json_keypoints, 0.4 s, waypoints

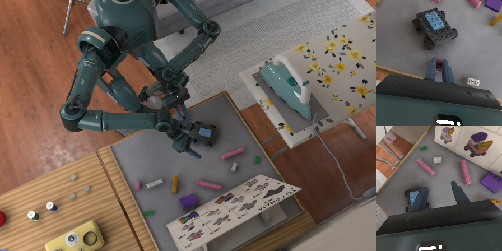R 566 -325 128, 62 18 -76, 28 -96 0, 57. L 429 -205 40, 63 -30 -72, -43 -90 0, 15. Base. Camera 779 -800 1391, -21 38 -90, 86 51 1
{"right": {"points": [491.8, -346.2, 219.4, 555.6, -287.7, 127.8, 577.1, -361.7, 127.9]}, "left": {"points": [353.4, -169.6, 125.8, 421.3, -221.3, 39.6, 436.4, -189.6, 39.7]}, "base": [0.0, 0.0, 0.000]}

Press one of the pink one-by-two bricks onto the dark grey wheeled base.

{"left": {"points": [355.1, -168.7, 147.8, 425.7, -214.4, 61.6, 434.5, -196.5, 61.6]}, "base": [-0.1, 0.0, 0.000]}
